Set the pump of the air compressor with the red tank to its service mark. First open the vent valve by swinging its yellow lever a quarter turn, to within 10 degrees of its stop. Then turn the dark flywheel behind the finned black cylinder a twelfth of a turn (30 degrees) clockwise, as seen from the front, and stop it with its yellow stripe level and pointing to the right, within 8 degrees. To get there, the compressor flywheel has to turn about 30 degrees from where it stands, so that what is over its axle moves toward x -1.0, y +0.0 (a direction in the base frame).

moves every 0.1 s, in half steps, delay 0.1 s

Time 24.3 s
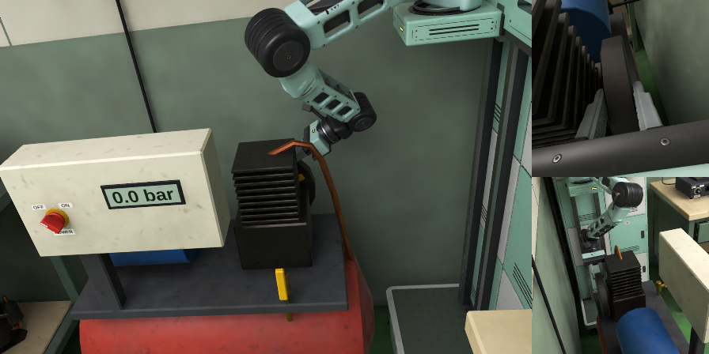C531 R495653518415552507509500600030e501563472

R533528498499500498500e523544472
R531530497
R527528498
R521524498e514524492
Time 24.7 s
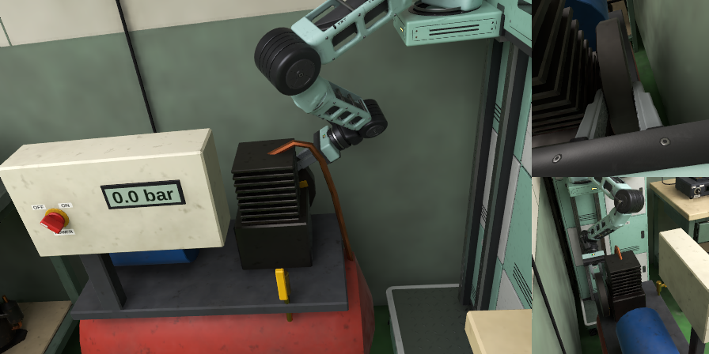C531 R501658517414551507509500600030e505572469

R516520498500500496500e515520483
R510514498
hold
hold
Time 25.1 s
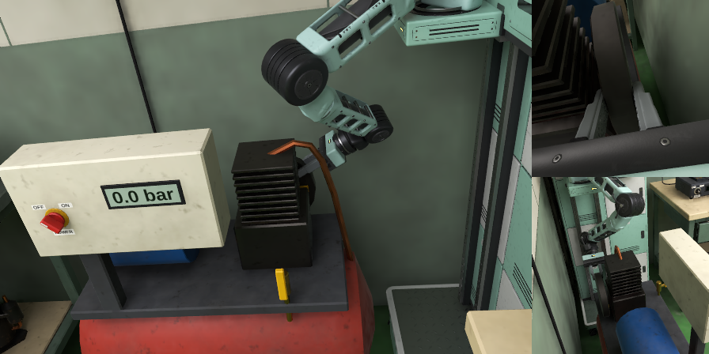C531 R504661517414550507509500600030e508576468

hold
R502498499500500500500
hold
hold
hold
R502498499500500500516
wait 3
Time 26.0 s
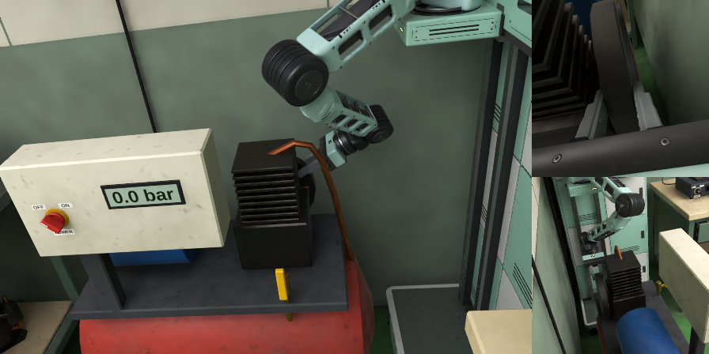C531 R504661517414551507509500600030e508576467

hold
hold
R502496499
R509488501499500498500
R515474500
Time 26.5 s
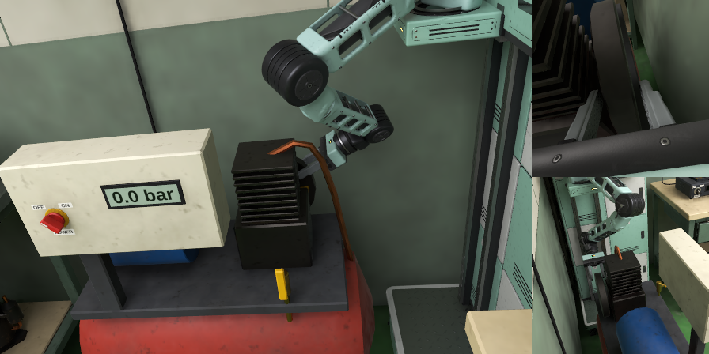C531 R505661517414551507509500600046e508576467

R522452500500500496500
R523430499e504474466
R520414501e505468457
R514416503499500498500
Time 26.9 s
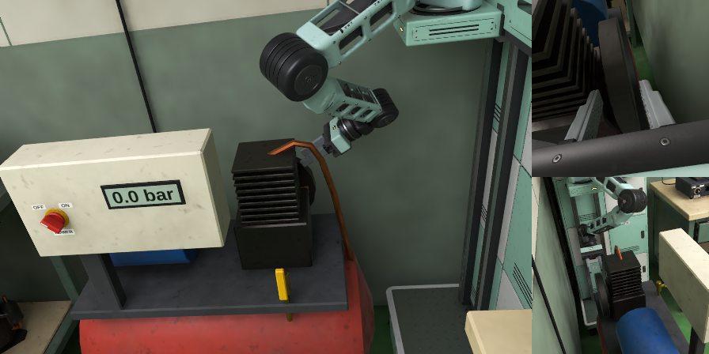C531 R508652517416553507509500600046e507572464

R506428504
R504446505500500500500
R501466502
R500482500
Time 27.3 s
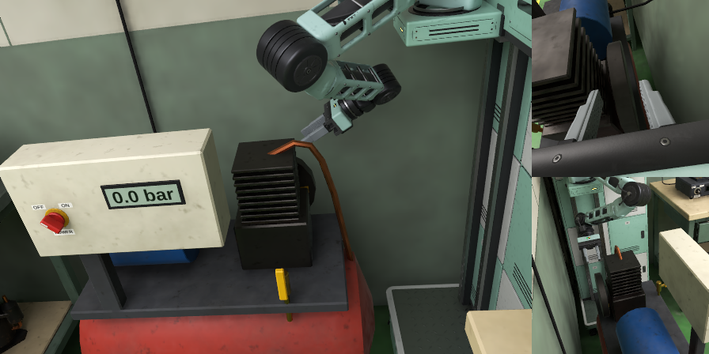C531 R510637518416554507509500600046e507566460

hold
R502498499
hold
hold
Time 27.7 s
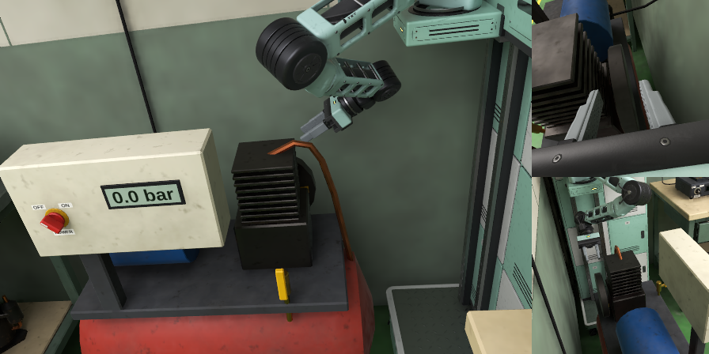C531 R510636518416554507509500600046e507565459

hold
hold
hold
hold
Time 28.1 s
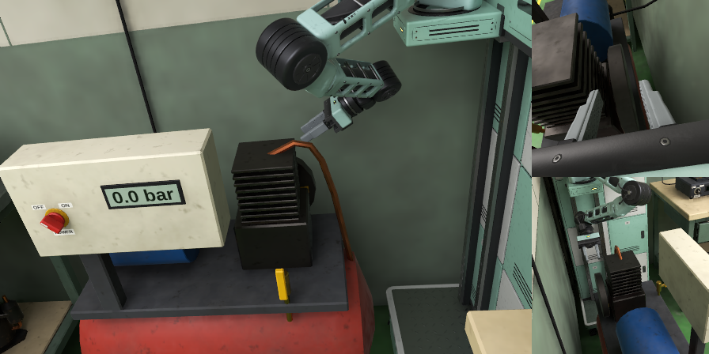C531 R510636518416554507509500600046e507565459

hold
hold
hold
hold
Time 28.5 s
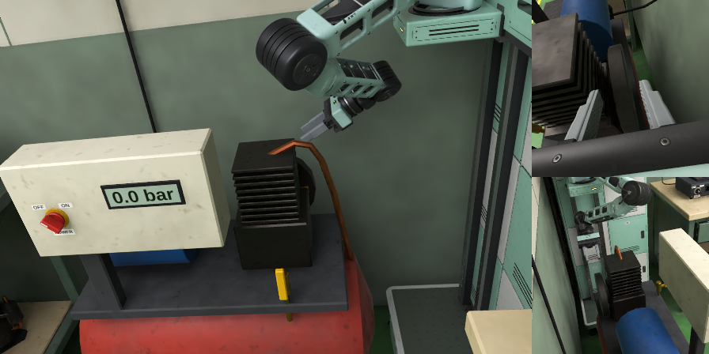C531 R510636518416554507509500600046e507565459

done
